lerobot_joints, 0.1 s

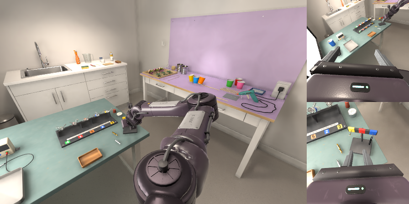R joints 84 113 -103 96 -34 -25 -60, 347 -743 92, 39 -57 -72, -83 -56 0, 30. L joints 55 57 -24 124 -63 14 -113, 469 65 380, 34 -86 -39, -92 -22 -32, 110. Torso joints 652. Camera 69 -91 631, 16 -87 -47, -98 -18 0
{"right_j1.pos": 83.7, "right_j2.pos": 112.9, "right_j3.pos": -103.3, "right_j4.pos": 95.7, "right_j5.pos": -34.1, "right_j6.pos": -24.8, "right_j7.pos": -59.7, "right_grip.pos": 27, "left_j1.pos": 54.9, "left_j2.pos": 57.0, "left_j3.pos": -23.6, "left_j4.pos": 123.6, "left_j5.pos": -62.6, "left_j6.pos": 13.7, "left_j7.pos": -113.2, "left_grip.pos": 100, "t1.pos": 651.7}

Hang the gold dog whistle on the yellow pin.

{"right_j1.pos": 81.2, "right_j2.pos": 109.0, "right_j3.pos": -103.9, "right_j4.pos": 92.1, "right_j5.pos": -27.2, "right_j6.pos": -15.3, "right_j7.pos": -69.8, "right_grip.pos": 27, "left_j1.pos": 54.9, "left_j2.pos": 57.0, "left_j3.pos": -23.7, "left_j4.pos": 123.6, "left_j5.pos": -62.6, "left_j6.pos": 13.6, "left_j7.pos": -113.2, "left_grip.pos": 100, "t1.pos": 651.7}
